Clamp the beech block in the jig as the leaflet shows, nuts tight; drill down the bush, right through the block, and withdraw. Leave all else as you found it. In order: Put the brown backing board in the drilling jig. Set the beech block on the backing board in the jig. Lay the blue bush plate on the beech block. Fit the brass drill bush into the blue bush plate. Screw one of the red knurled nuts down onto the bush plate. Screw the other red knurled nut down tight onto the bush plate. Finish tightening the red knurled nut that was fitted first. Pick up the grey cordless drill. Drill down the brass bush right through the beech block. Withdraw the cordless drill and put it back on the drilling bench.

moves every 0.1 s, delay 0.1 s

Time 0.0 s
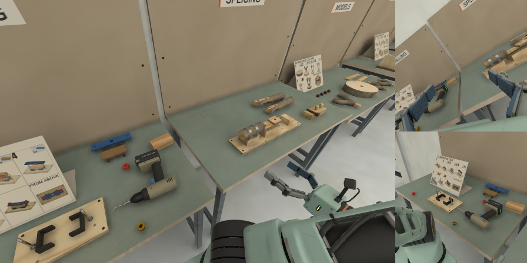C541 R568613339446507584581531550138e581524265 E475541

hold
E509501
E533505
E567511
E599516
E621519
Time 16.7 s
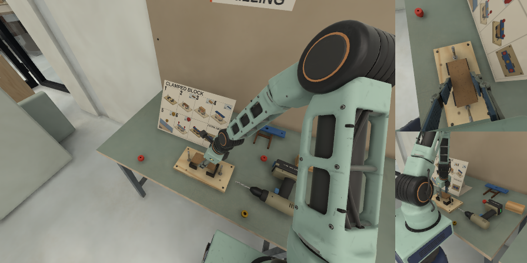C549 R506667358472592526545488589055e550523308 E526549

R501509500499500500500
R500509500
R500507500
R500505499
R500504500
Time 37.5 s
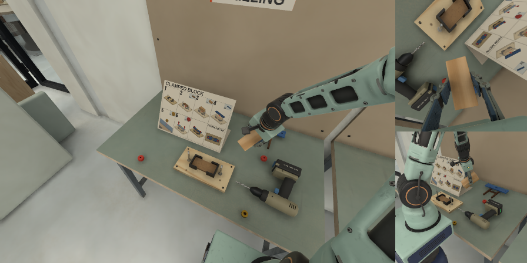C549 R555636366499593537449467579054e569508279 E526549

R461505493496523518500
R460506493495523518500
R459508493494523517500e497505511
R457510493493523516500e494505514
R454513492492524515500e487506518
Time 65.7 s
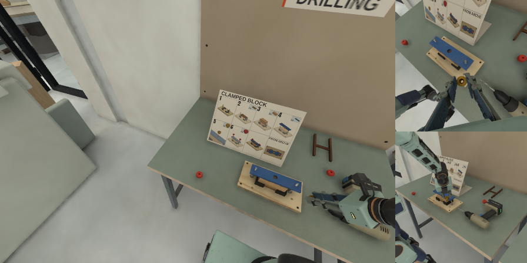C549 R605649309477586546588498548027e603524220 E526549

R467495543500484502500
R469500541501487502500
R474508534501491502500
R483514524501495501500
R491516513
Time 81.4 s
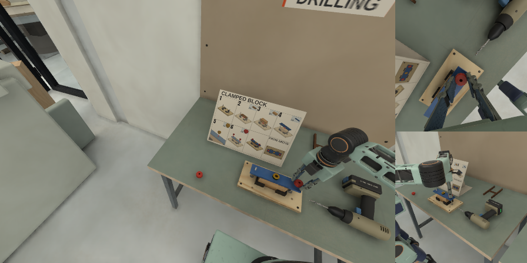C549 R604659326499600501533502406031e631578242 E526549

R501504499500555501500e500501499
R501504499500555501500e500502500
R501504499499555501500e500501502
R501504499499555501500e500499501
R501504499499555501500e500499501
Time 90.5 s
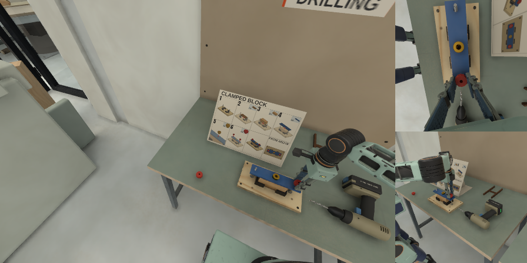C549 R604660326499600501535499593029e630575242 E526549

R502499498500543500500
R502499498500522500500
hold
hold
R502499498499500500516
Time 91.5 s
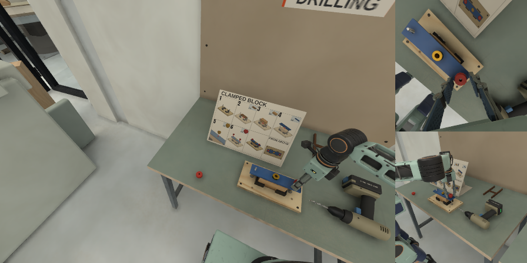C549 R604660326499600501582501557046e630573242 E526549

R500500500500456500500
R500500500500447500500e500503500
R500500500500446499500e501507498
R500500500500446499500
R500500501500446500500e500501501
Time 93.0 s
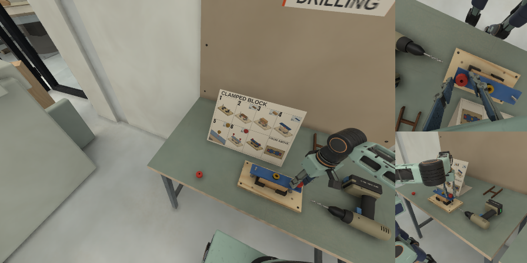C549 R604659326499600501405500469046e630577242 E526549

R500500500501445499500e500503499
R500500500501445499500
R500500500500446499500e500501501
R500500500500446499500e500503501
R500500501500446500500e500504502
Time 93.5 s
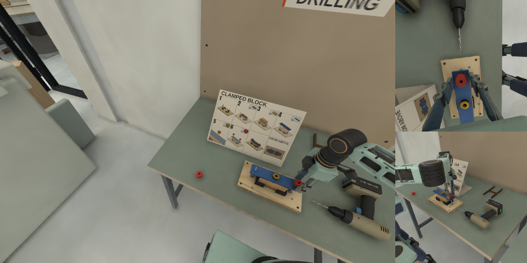C549 R604660326499600501480501402046e630578242 E526549

R500500500500445500500
R500501500500446499500e500501501
R500500500500446499500e500502501
R499500500500445499500e500501501
R500500500500445499500e500500500
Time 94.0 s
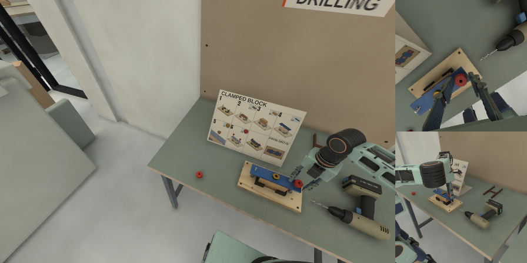C549 R604660326499600501574501433046e630579242 E526549

R500500500500445500500e500501500
R500500500500450500475e500501500
R500500500500469500500
R500501500500489500500
hold
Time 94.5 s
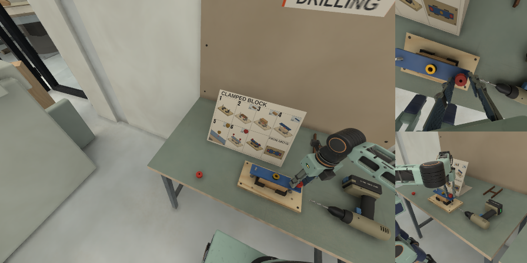C549 R604660326499600501599501516037e630579242 E526549

R501500500
hold
R501500500500504500500
R501500500500524500500e500501500
R501500500500544500500e500502500
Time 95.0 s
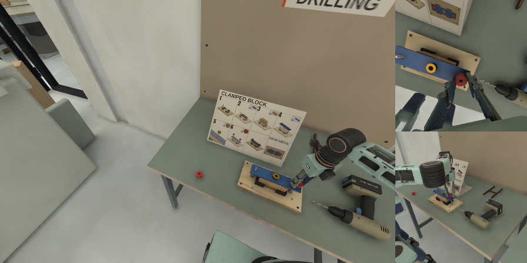C549 R604660326499600501599501516031e631579242 E526549

R501500500500553500500
R501500500500555500500e500499500
R501500500500556501500
R501500500500556501500e500500499
R501500500500555500500e500500500
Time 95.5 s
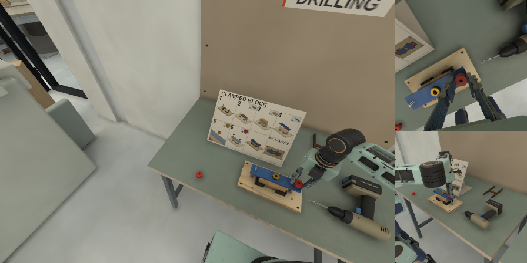C549 R604660326499600501570501429032e630579242 E526549

R501500500500555500500e500499500
R501500500500555501500e500500499
R501500500500555501500e500500499
R501500500500555500500e500499500
R501500500500555500500
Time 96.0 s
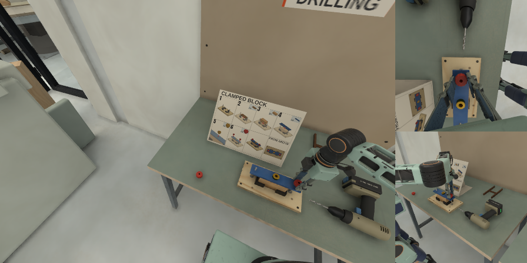C549 R604660326499600501473500404032e631579242 E526549

R501500500500555500500e500499500
R501500500500555500500
R501500500500556501500e500499499
R501499500500555501500e500500499
R501499500500555501500
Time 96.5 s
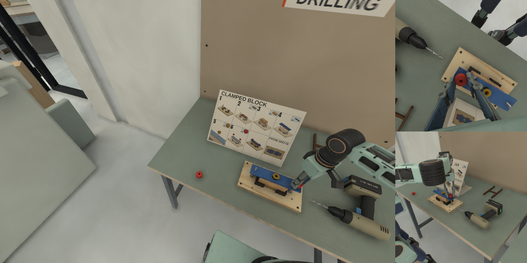C549 R604660326499600501403500475032e631578242 E526549

R501499500500555501500e500499499
R501499500500555501500
R501499500500555501500e500499500
R501499500500555501500
R501499500500555501500e500499499
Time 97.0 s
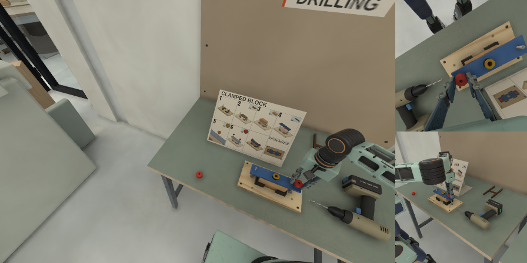C549 R604660326500600501430499571031e630577242 E526549

R501499500501555501500
R501499500501554501500e500498497
R501499500500554500500e500499499
R501499500500555500500e500498499
R501499500500555500500e500496498
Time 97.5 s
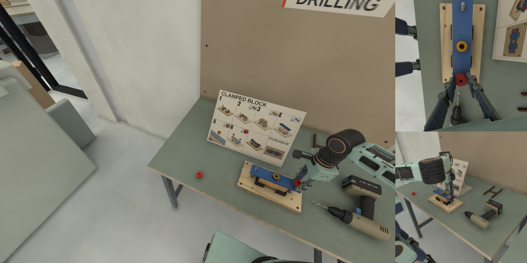C549 R604660326499600501526500597031e630576243 E526549

R501499500500551500500
R501499500500532500500e500498499
hold
hold
R501499500500500500500
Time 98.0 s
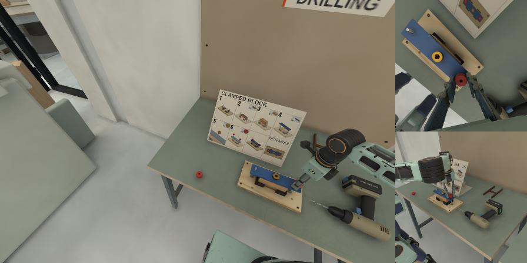C549 R604660326499600501582500557031e630575242 E526549

R501499500500500500514
hold
hold
hold
R499500500500496500500
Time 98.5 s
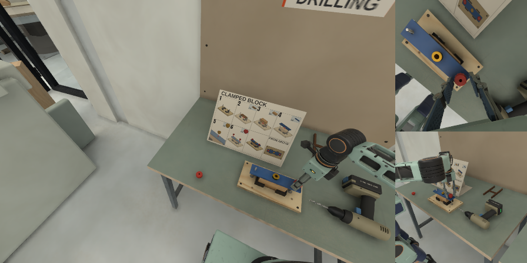C549 R604660326499600501583500556046e630575242 E526549

R499500500500477500500
R500500500500456500500e500503501
R500500500500447500500
R500500500500445499500e501504498
R500500500500445499500
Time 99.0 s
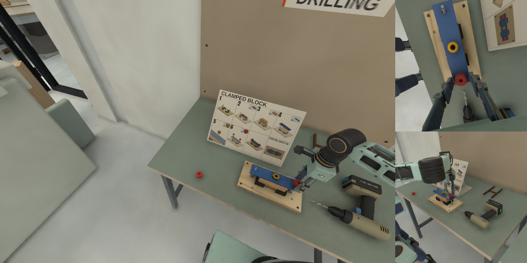C549 R604660326499600501530499595046e630575242 E526549

R500501500500446500500e500504501
R500500500500445500500e500504500
R500500500500445499500e500502500
R500500500500445499500e500501501
R500500500500446500500e500502500
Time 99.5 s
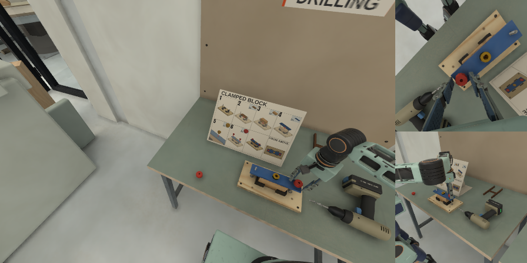C549 R604660326500600501432499573046e630576242 E526549

R500500500500446500500e500502500
R500500500500445499500e501503498
R500500500500445499500
R500500500500445500500e500501500
R500500500500446500500e500503500
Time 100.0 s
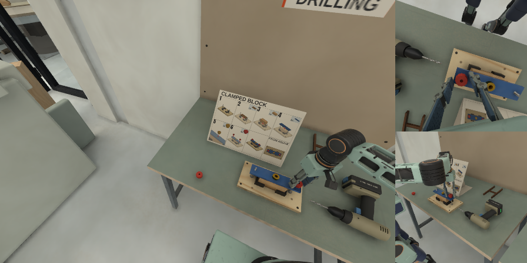C549 R604660326499600501402499478046e630577242 E526549

R500500500500445499500e500502501
R500500500500446499500e500501501
R500500500500445500500e500501500
R500500500500445500500e500501500
R500500500501446499500e500502499
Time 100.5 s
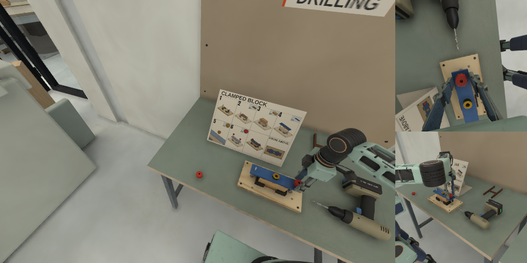C549 R604660326499600501470500404046e630578242 E526549

R500500500501446499500e500502499
R500500500500446499500e500501501
R500501500500445499500e500503501
R500501500500445500500
R500500500500445500500e500500500
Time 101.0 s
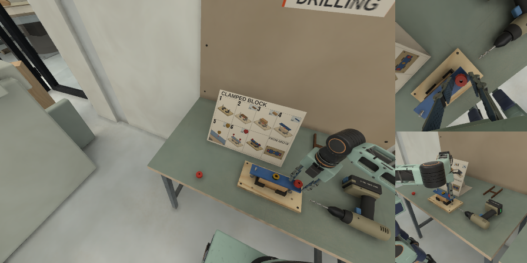C549 R604660326499600501568501427046e631579242 E526549

R500500500500446499500e500503501
R500500500500446499500
R500500500500449500475e500501500
R500500500500468500500
hold
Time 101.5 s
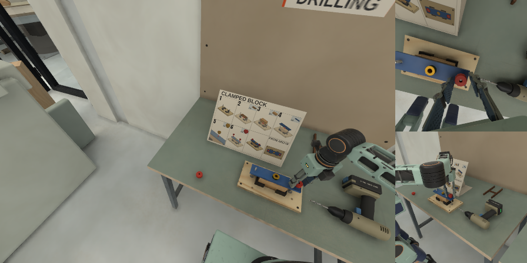C549 R604660326499600501599501515043e631579242 E526549

hold
hold
hold
R501500500500504500500
R501500500500523500500e500501500
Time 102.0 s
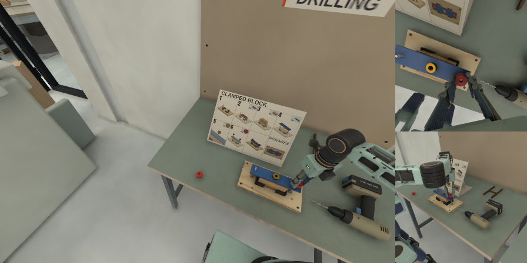C549 R604660326499600501598501518030e631579242 E526549

R501500500500544500500
R501500500500553500500e500499500
R501500500500555501500
R501500500500556501500e500500499
R501500500500556501500e500501499
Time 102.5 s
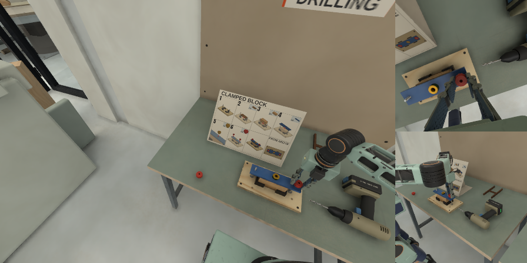C549 R604660326499600501578501437030e631579242 E526549

R501500500500555500500e500499500
R501500500500555500500e500499500
R501499500500555500500e500501500
R501499500500556500500
R501499500500556501500e500497498
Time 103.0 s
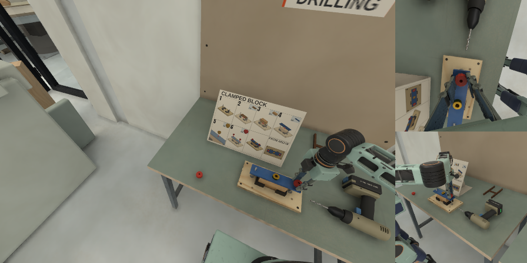C549 R604661326499600501484501401030e631579242 E526549

R501499500500555501500e500500499
R501499500500555501500e500500499
R501499500500555501500e500499499
R501499500500556501500e500499499
R501499500500555501500
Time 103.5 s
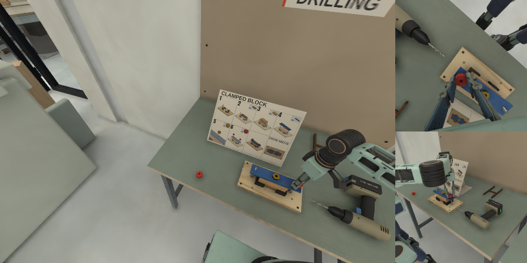C549 R604661326499600501407500464030e630578242 E526549

R501499500500555501500e500499500
R501499500500555501500
R501499500500556501500e500499499
R501499500500555501500
R501499500500555501500e500499499
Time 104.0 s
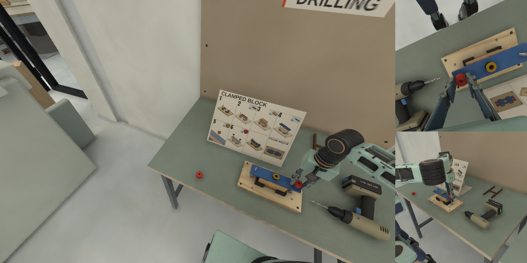C549 R604661326500600501422499563029e630577243 E526549

R501499500501555501500e500500497
R501499500501554501500e500500497
R501499500500555501500
R501499500500555500500e500497499
R501499500500555500500e500499499
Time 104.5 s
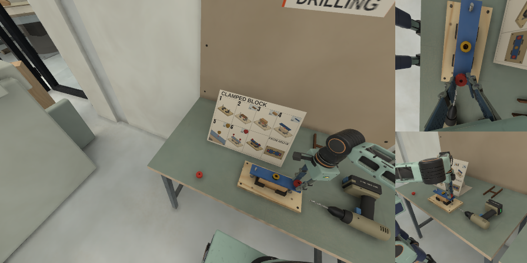C549 R604661326499600501516499599029e630576243 E526549

R501499500500554500500e500498499
R501499500500551500500
R501499500500532500500e500498499
hold
hold
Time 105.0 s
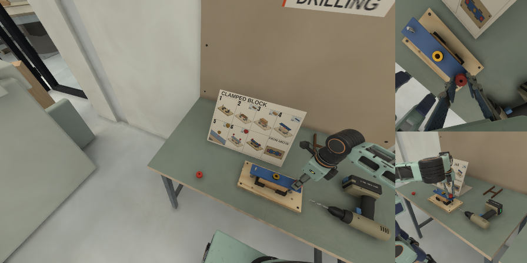C549 R604661326500600501582500558029e630575243 E526549

hold
R501499500500500500517
hold
hold
hold
hold
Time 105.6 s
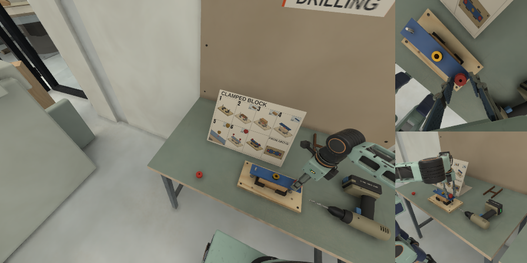C549 R604660326500600501582500557047e630575243 E526549

hold
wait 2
R496488501
R491476502500498500500
R479473504500487500500e498487508
R468476506500476500500e498490515
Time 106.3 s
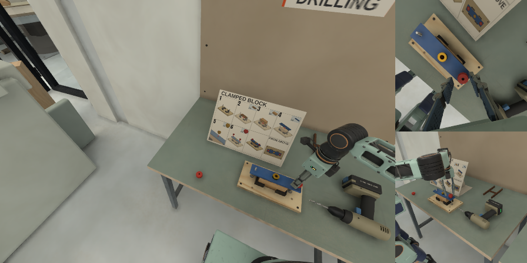C549 R601653327500600501580499561047e630572243 E526549

R465481507500471500500e498493519
R465485507499469500500e498495522
R468489507499469500500e498497522
R469491507500469500500e497498522
R470492506500469500500e497501522
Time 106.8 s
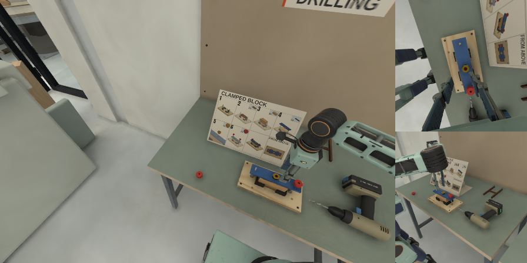C549 R583644330500600501534499594047e628568253 E526549

R471492506500469500500e496502523
R472494506500470500500e495501523
R472495505500470500500e494500523
R473496505500470500500e494503523
R473497506500469500503e493504524
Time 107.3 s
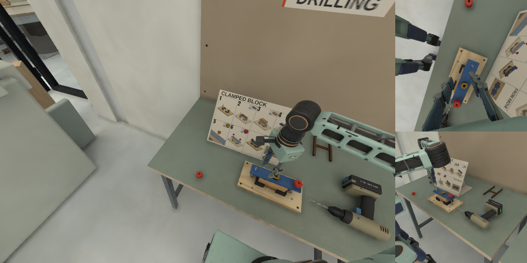C549 R567641333500600501476499597047e626568266 E526549

R473499506499469500500e493503524
R474500505499470500500e492504524
R474500505500470500500e491506524
R474501506500469501500e491505522
R474502506500469500500e489506524
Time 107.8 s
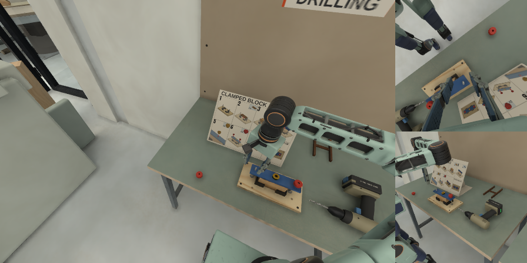C549 R552640336500600500425500567050e621570280 E526549

R475503505500470500503
R475505505500470500500
R475506505500469500500e486506523
R474506506500469500500e486509523
R474507506500470500500e486509522
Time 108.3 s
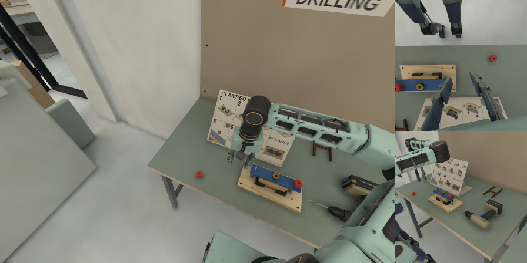C549 R538643339500600500401500513053e614572293 E526549

R475508505500470500500e485508521
R475509505500470500503e483508521
R474510505500469500500e482508521
R473511505500469501504e481508520
R473512505500470501500e481510519
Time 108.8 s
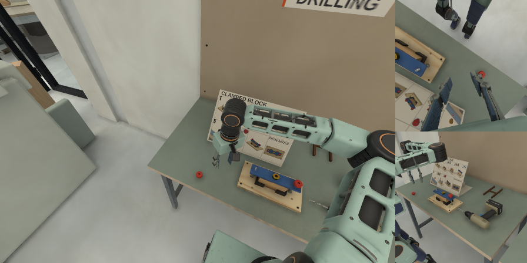C549 R523648342500600500410500456057e604577306 E526549

R473514506501469500500e479509519
R471515506501469500500e478510519
R470515507500470500500e476509519
R469519506500470500500e473509519
R468521507500471501500e473513518
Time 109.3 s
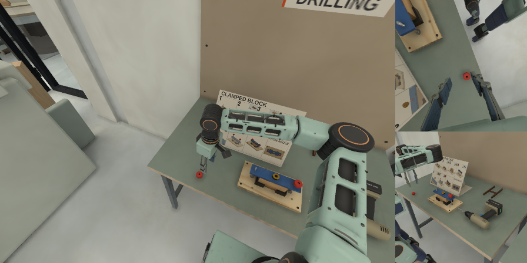C549 R507656345500600499450500413057e592581317 E526549

R471523506501477501500
R475526505501484501500
R485522503501492500500e488513506
R494516501
R499510500
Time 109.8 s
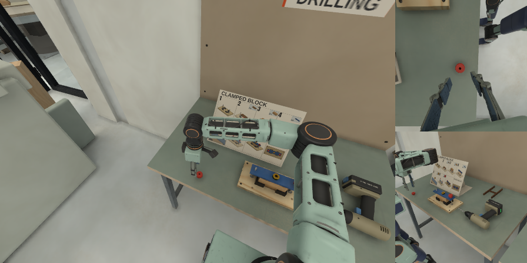C549 R495669348500600500481500402057e579589324 E526549

R500505500500500501500
hold
R501501500
R500501500
hold
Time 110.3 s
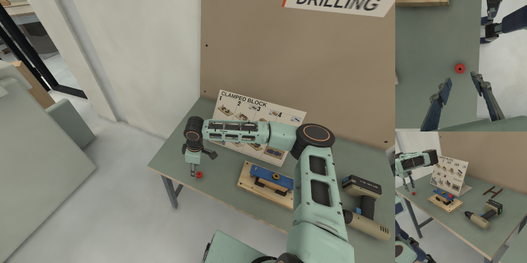C549 R495671348500600500481500402057e579591324 E526549

hold
hold
R504504498
R508508497
R510512497
R510515498e508509495
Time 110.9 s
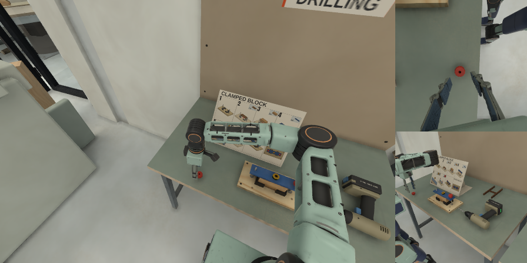C549 R497674347499600500481500402057e580591323 E526549

R507515499500500499500e504510497
R503513499
R501510500
R500506500
R500502500
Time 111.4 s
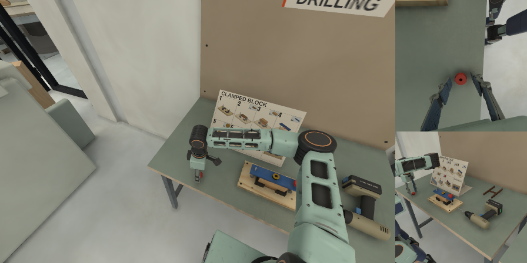C549 R499681346500600500481500402057e582595322 E526549

hold
R500500500500500500464
hold
hold
hold
hold
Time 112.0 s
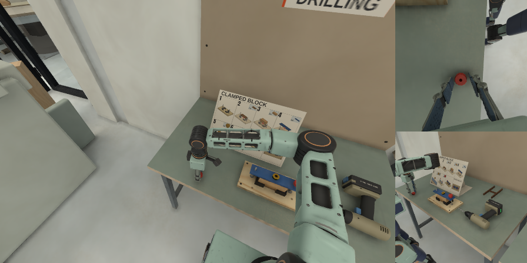C549 R499681346500600500481500402040e582595322 E526549

hold
hold
hold
R500487500
R502473500e505486499
R507461499500496500500e511479496
